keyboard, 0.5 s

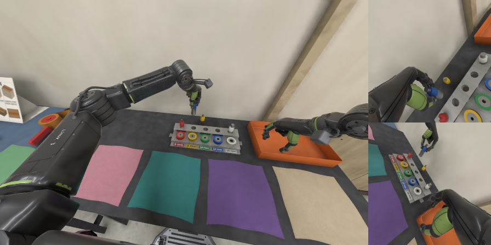R 344 379 287, 0 100 0, -41 0 91, 52, tips 15 13 125, 24 80 126, 6 81 126, -10 40 66, -21 39 59. L 52 369 522, -1 100 -1, -49 -2 -87, 17, tips 15 -28 124, 24 -61 126, 6 -60 125, -10 -43 56, -22 -42 51. Base. Head 9 43. Camera 1397, 0 69 72, 100 0 0

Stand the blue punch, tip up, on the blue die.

L> d91 f9 s34 k1 e10 x15 index 0 1 -1
